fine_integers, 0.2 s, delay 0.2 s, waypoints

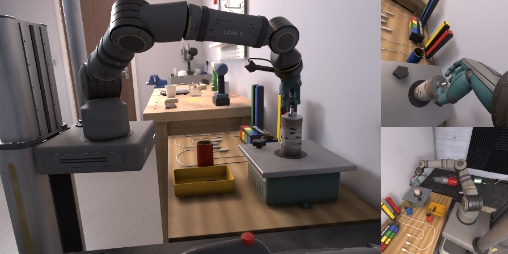R 572 -56 220, 0 0 -100, 63 78 0, 21, tips 13 16 90, 14 61 91, 5 37 62. Base. Camera 334 -767 365, -4 97 -24, 100 2 -5
57193,-5625,21995,-10495,-29590,11,2085,1303,1558,9026,1376,6141,9094,512,3666,6197,0,0,0

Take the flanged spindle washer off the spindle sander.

57929,-6202,22207,-10500,-29611,30,2103,1405,1605,9048,1333,6245,9121,513,3621,6211,13,-14,1
